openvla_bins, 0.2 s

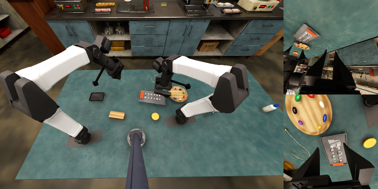R 172 -16 658, -4 51 86, -17 85 -51, 74. L -150 -110 622, 47 18 86, -54 -71 45, 24. Camera 1451, 0 -54 -84

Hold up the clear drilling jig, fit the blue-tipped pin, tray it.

137 121 112 128 128 128 251 128 128 128 128 128 128 83
